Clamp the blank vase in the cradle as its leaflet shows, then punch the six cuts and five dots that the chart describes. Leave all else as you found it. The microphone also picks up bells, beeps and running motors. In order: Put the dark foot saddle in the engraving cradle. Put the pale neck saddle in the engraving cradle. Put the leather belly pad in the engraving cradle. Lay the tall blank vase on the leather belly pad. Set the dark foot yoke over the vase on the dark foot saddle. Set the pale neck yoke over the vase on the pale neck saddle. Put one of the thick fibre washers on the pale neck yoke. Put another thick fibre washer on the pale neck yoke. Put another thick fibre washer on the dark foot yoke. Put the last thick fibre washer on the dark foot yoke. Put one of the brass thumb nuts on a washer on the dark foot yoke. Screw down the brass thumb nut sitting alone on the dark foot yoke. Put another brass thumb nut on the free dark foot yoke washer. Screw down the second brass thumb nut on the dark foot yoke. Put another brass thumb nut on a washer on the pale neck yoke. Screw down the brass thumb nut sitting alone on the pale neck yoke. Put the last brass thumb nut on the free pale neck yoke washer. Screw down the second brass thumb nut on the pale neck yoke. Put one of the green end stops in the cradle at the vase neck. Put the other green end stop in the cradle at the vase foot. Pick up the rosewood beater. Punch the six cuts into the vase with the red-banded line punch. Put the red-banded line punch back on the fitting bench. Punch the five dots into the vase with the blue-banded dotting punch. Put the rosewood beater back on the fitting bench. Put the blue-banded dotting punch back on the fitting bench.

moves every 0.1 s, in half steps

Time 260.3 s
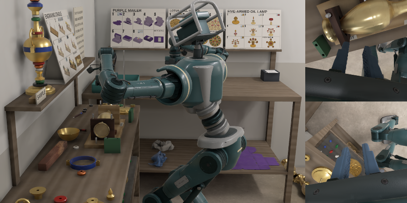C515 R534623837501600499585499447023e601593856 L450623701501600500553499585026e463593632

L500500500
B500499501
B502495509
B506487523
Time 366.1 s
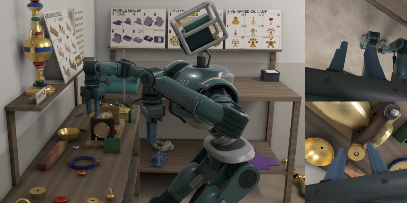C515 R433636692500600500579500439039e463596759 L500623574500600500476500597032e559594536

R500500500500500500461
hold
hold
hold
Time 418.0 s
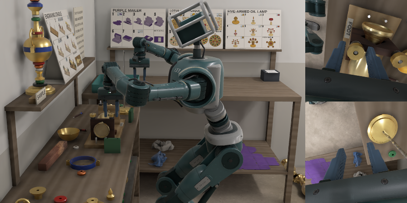C515 R483622812500600501400500503040e531595862 L454637691500600500400500490039e486595624

L502500499501382502500e505492496
L500500500500384500500
L500498500500384500500
L500500500500386500500
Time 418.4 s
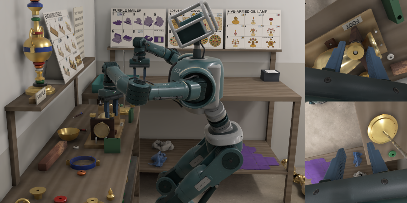C515 R483622812500600500400500503040e531595862 L454637691500600501441501419039e486593623

L500500500500384500500e503488497
L500500500500384500500
L500500500500382500500
L500500500500384500500
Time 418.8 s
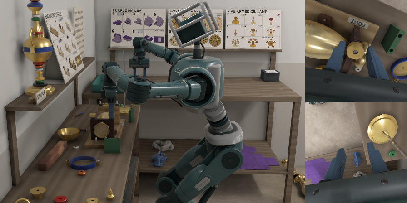C515 R483622812500600500400500503040e531595862 L455637691500600501520501402039e487591623

L500498500500386500500
L498500501500412500500
L501500502500456500500e500492503
L500500500
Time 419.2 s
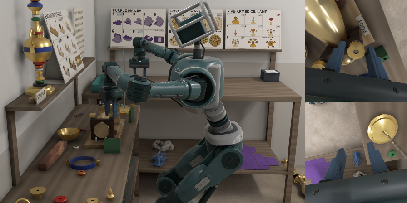C515 R483622812500600501400500503040e531595862 L454637691500600501572501431039e487590623

L500500500500500500461
hold
L500500500
hold
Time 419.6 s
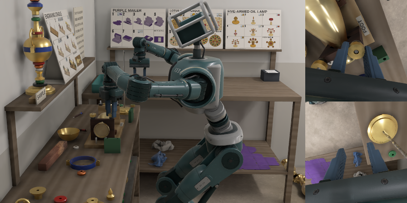C515 R483622812500600500400500503040e531595862 L454637691500600501572501431028e487590623

hold
L502500499500530500500
L502500499500574500500
L502500499500606500500
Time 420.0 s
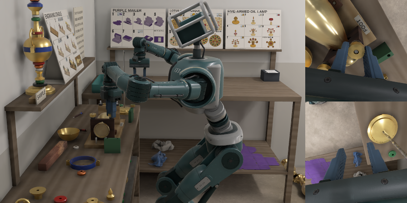C515 R483622812500600500400500503040e531595862 L454637691500600501554501416027e487591623

L502500499500616500500
L502500499500618500500
L502500499500618500500e500502500
L502500499500616500500
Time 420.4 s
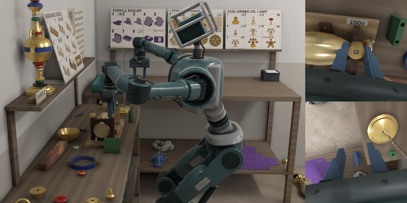C515 R483622812500600500400500503040e531595862 L454637691500600501475501403027e486592623

L503500497500618500500
L502500496500616500500
L502500496500616500500
L502500496500618500500
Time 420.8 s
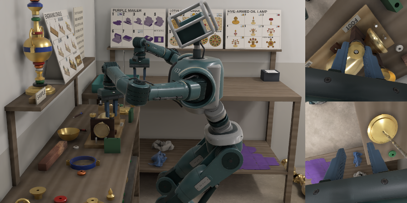C515 R483622812500600500400500503040e531595862 L454637691500600501411501453027e486594623

L502500496498618501500e500502500
L500500497498618501500
L499498496498616501500
L499498496500618500500
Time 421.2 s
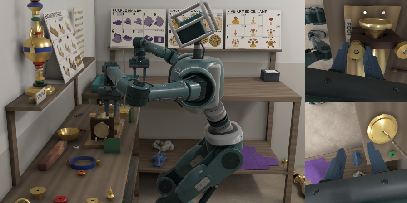C515 R483622812500600500400500503040e531595862 L455637691500600501406500534027e486595624

L499498496498618501500
L499498496498616501500e500500500
L497498497498618501500
L497498497500616500500
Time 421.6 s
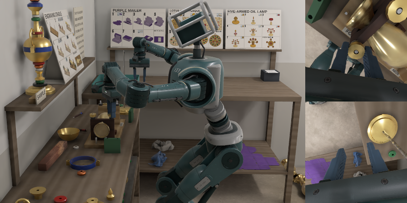C515 R483622812500600500400500503040e531595862 L455637691500600501463499593027e486596624

L497498497500616500500
L497498497500618500500
L497498497501618502500
L499498498501588502500
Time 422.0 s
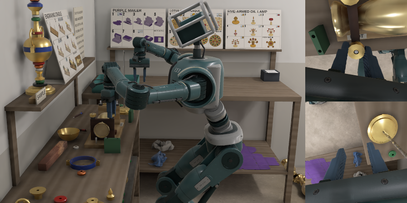C515 R483622812500600500400500503040e531595862 L455637691500600501544499590027e485598624

L499498498501544502500
hold
hold
L497498500500500500514
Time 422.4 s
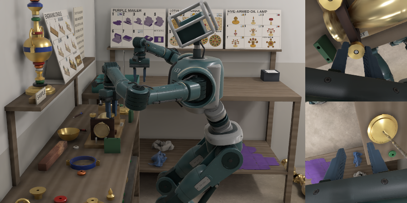C515 R483622812500600500400500503040e531595862 L455637691500600501560499580027e485598624

L497498500500500500512
hold
hold
L500500500500498500500
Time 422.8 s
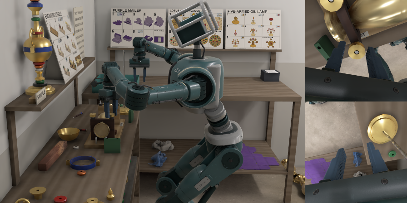C515 R483622812500600500400500503040e531595862 L454637691500600501560499580039e485598624

L500500500500470500500e502494499
L500500500500426500500
L500500500500394500500
L502500499500386500500
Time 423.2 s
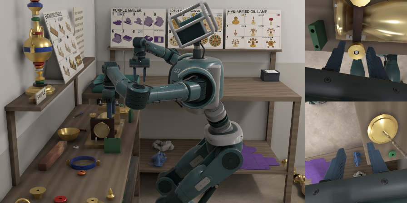C515 R483622812500600500400500503040e531595862 L454637691500600501510499599039e486597624

L502500499500384500500e503488497
L500500500500384500500
L500500500500384500500
L500502500500384500500
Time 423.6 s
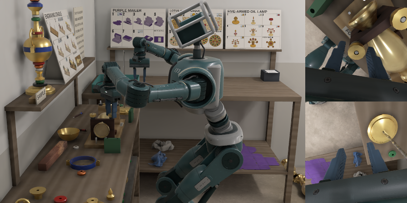C515 R483622812500600500400500503040e531595862 L454637691500600501433499574039e486596624

L500500500500384500500
L500500500500384500500
L500500500500382500500e503486497
L500500500500384500500
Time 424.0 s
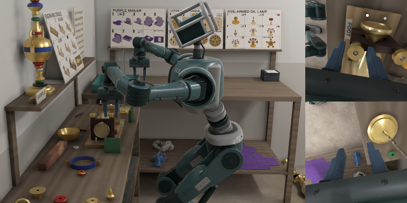C515 R483622812500600500400500503040e531595862 L454637691500600501400500500039e486595623

L500498500500384500500
L501500502500382500500
L500500500500386500500
L500500500500386500500
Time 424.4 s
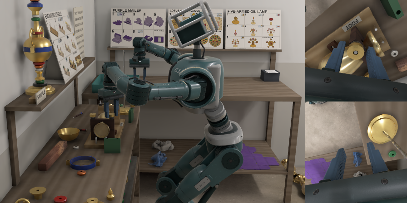C515 R483622812500600500400500503040e531595862 L454637691500600501433501426039e486593623

L500500500500382500500
L500500500500384500500e503490497
L500500500500384500500
L500498500500384500500
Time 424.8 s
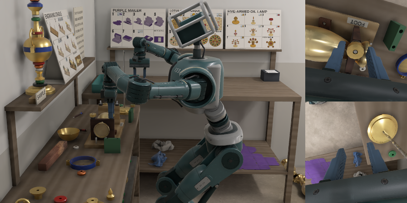C515 R483622812500600500400500503040e531595862 L454637691500600501509501400039e487592623

L500500500500384500500
L500500500500382500500e501488502
L500500500500414500500
L500500500500456500500
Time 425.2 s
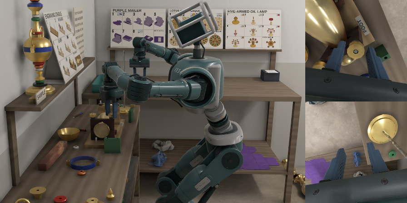C515 R483622812500600500400500503040e531595862 L454637691500600501571501430039e487590623

L500500500
L500500500500500500461
hold
hold
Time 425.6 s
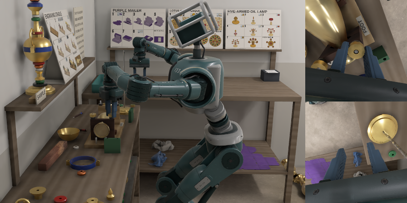C515 R483622812500600500400500503040e531595862 L454637691500600501572501431028e487590623

hold
hold
L502500499500530500500
L502500499500574500500
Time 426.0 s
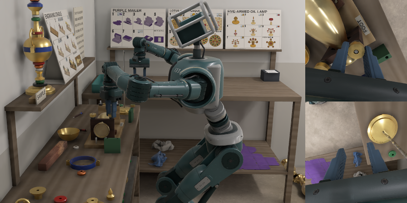C515 R483622812500600500400500503040e531595862 L454637691500600501561501421028e487590623

L502500499500604500500
L502500499500616500500
L502500499500618500500
L502500499498618501500e500500500
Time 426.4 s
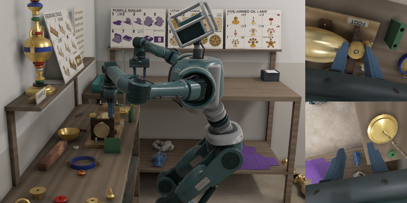C515 R483622812500600500400500503040e531595862 L454637691500600501486501401028e486592623

L502500499498618501500
L500500497500620500500
L500500497499618498500
L502500496500616500500
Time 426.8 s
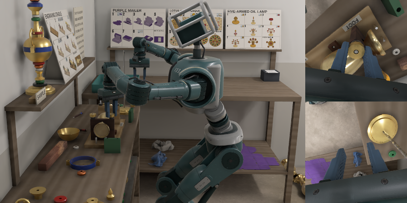C515 R483622812500600500400500503040e531595862 L454637691500600501417501445028e486593623

L500500497498616501500
L500500497498618501500
L500500497497618500500
L500500497500618500500e502498499
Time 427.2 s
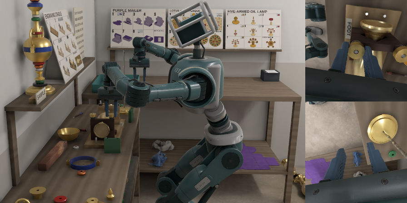C515 R483622812500600500400500503040e531595862 L454637691500600501403499525027e486595624

L500500497500618500500
L499498496500618500500
L500498497498618501500
L499498498498616501500
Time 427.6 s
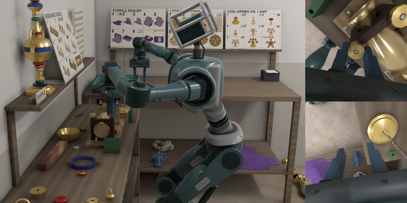C515 R483622812500600500400500503040e531595862 L455637691500600501454499589027e486596624

L499498498498618501500
L499498498500616500500
L499498498500616500500
L499498498500616500500e500500500
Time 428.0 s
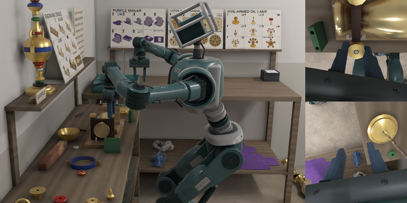C515 R483622812500600500400500503040e531595862 L455637691500600501535499594027e486598624

L499498498500586500500
L499498498500542500500
hold
hold
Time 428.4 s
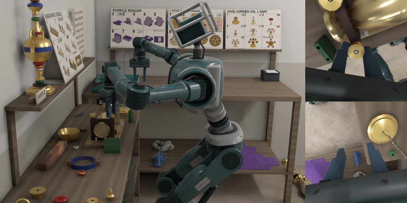C515 R483622812500600500400500503040e531595862 L455637691500600501560499580027e486598624

L499498498500500500515
L499498498500500500512
hold
hold
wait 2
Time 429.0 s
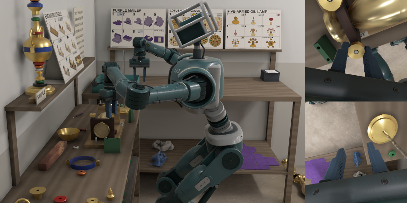C515 R483622812500600500400500503040e531595862 L454637691500600501561499579030e486598624

hold
hold
hold
L500500500500470500500
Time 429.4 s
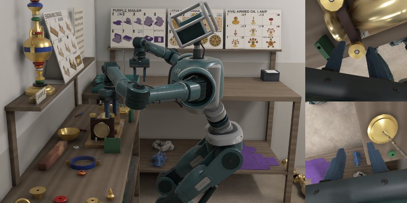C515 R483622812500600500400500503040e531595862 L454637691500600501559499581039e486598624

L500500500500426500500
L500500500500396500500
L500500500500386500500
L500500500500384500500e502492499
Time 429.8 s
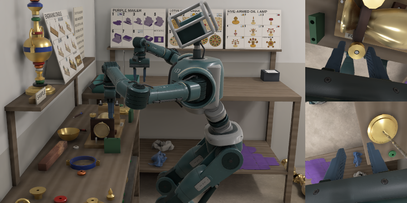C515 R483622812500600500400500503040e531595862 L454637691500600501489499599039e486597624

L500500500500382500500
L500500500500384500500
L500500500500384500500
L500500500500384500500e502492499
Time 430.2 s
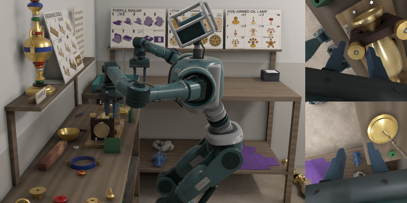C515 R483622812500600501400500503040e531595862 L454637691500600501419500559039e486596624

L500500500500386500500
L500500500500384500500
L500500500500384500500e503488497
L500500500500382500500
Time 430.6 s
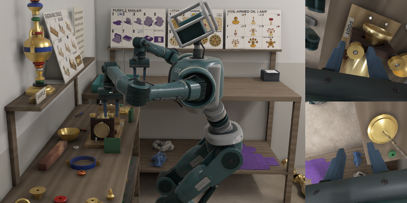C515 R483622812500600501400500503040e531595862 L454637691500600501402500480039e486594623

L500500500500382500500
L501500502500384500500
L501500502500384500500
L500500500500384500500
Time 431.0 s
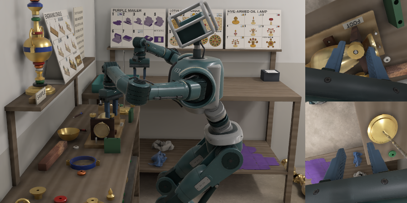C515 R483622812500600500400500503040e531595862 L455637691500600501450501414039e486593623

L500500500500384500500e503490497
L500500500500384500500
L500500500500384500500
L500500500500384500500
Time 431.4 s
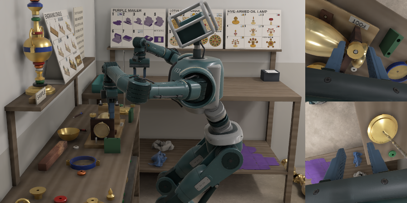C515 R483622812500600500400500503040e531595862 L454637691500600501530501405039e487592623

L500500500500386500500
L500500500500412500500e501488502
L500500500500458500500
hold
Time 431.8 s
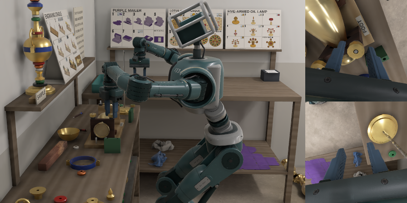C515 R483622812500600500400500503040e531595862 L454637691500600501572501431039e487590623

L500500500500500500460
hold
hold
hold
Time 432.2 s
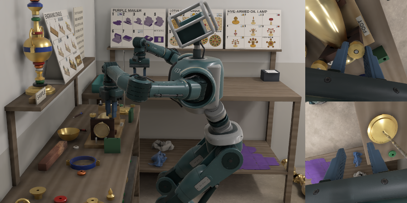C515 R483622812500600500400500503040e531595862 L454637691500600501572501431028e487590623

hold
L502500499500530500500
L502500499500574500500
L502500499500604500500
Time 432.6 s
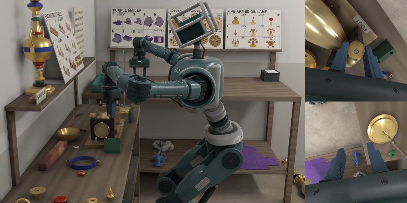C515 R483622812500600500400500503040e531595862 L454637691500600501546501411028e487591623

L502500499500614500500
L502500499500618500500
L502498499500618500500
L502498499500618500500e500502500
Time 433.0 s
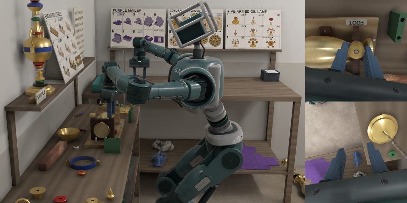C515 R483622812500600500400500503040e531595862 L454637691500600501465501406028e486593623

L500498497500616500500
L500498497500616500500
L500498497500616500500
L500498497500618500500
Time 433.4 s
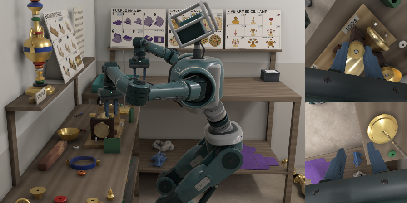C515 R483622812500600500400500503040e531595862 L454637691500600501407501463028e486594624

L500498497500618500500
L500498497498618501500e500500500
L500498497498618501500
L499498496500618500500
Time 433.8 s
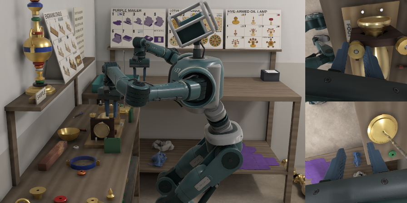C515 R483622812500600500400500503040e531594862 L455637691500600501410500544028e486595624

L499498496500616500500
L497498497500618500500
L497498497500618500500
L497498497501618502500e502500499
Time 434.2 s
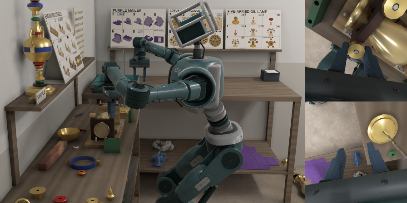C515 R483622812500600500400500503040e531595862 L455637691501600501473499596028e486597624

L497498497501618502500
L499498498500618503500
L499498498500618503500
L499498498500590500500
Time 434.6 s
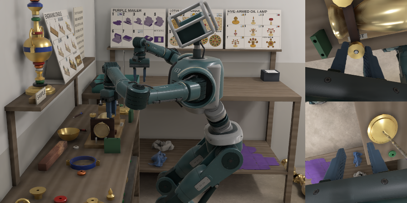C515 R483622812500600500400500503040e531595862 L454637691500600501551499586028e486598624

L499498498499542498500
hold
hold
L500500500500500500500
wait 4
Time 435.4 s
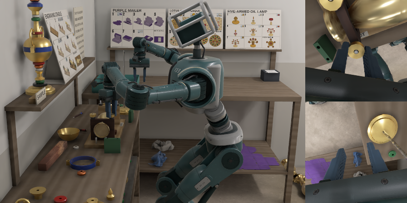C515 R483622812500600500400500503040e531595862 L454637691500600501560499580027e485598624

L500500500500514500500
L500500500500528500500
L500500500500538500500
L500500500500536500515
